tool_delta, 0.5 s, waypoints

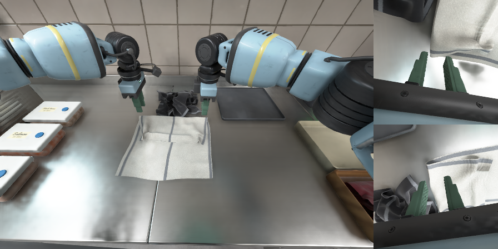R 67 332 406, -1 100 0, -4 0 -100, 28. L -180 332 422, 0 100 0, -5 0 -100, 28. Base. Head 3 46. Camera 406, 0 72 70, 100 0 0

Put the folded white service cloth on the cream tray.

R501493560 L498496560 B500500500
